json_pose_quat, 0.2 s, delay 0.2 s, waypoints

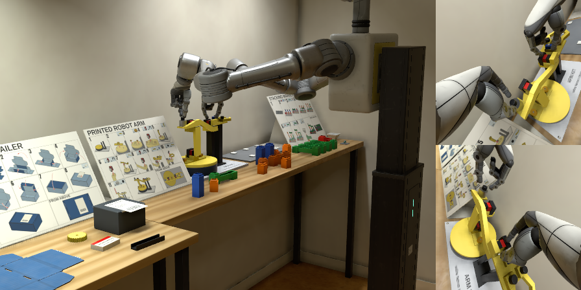R 697 49 239, 1 2 -100, 77 64 2, 13, tips 15 30 134, 17 71 135, 7 47 81, -11 43 71. L 699 246 271, -1 3 -100, -86 50 3, 12, tips 15 -31 134, 17 -70 135, 7 -47 77, -11 -43 70. Base. Camera -759 2057 604, 57 -80 -20, -82 -58 0
{"right": {"position": [0.697, 0.049, 0.239], "rotation": [0.002, 0.423, 0.906, 0.011], "gripper": 0.013, "thumb": [0.015, 0.030, 0.134], "index": [0.017, 0.071, 0.135], "middle": [0.007, 0.047, 0.081], "ring": [-0.011, 0.043, 0.071]}, "left": {"position": [0.699, 0.246, 0.271], "rotation": [0.002, -0.499, 0.867, 0.016], "gripper": 0.012, "thumb": [0.015, -0.031, 0.134], "index": [0.017, -0.070, 0.135], "middle": [0.007, -0.047, 0.077], "ring": [-0.011, -0.043, 0.070]}, "base": [0.000, 0.000, 0.000]}

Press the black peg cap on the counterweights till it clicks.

{"right": {"position": [0.695, 0.049, 0.228], "rotation": [-0.003, 0.424, 0.906, 0.000], "gripper": 0.017, "thumb": [0.016, 0.030, 0.134], "index": [0.015, 0.078, 0.137]}, "left": {"position": [0.685, 0.256, 0.275], "rotation": [0.001, -0.499, 0.867, 0.013], "gripper": 0.011, "thumb": [0.016, -0.031, 0.134], "middle": [0.007, -0.047, 0.080], "ring": [-0.011, -0.044, 0.072]}, "base": [0.000, 0.001, 0.000]}
